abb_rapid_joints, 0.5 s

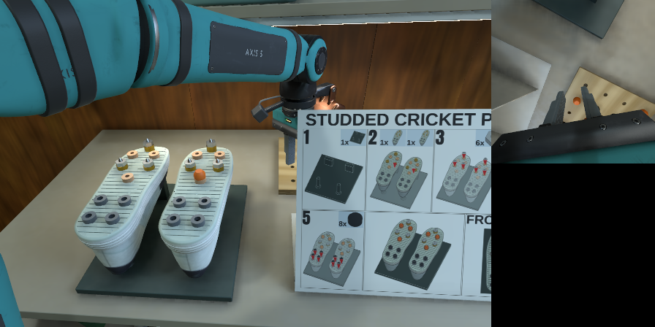R joints 49 5 102 -2 75 20, 465 -482 89, -5 0 -100, 93 37 -5, 31. Base. Camera -83 -265 478, 82 -15 -55, -21 -98 -5
MoveAbsJ [49.2,4.7,101.9,-2.4,74.9,20.0], vmax, fine, tool0;
g_MoveTo 30.9;
Set_base [0.0,0.0,0.0];

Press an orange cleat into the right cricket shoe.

MoveAbsJ [51.2,9.8,99.3,-2.2,71.0,12.0], vmax, fine, tool0;
Set_base [0.2,0.0,0.0];
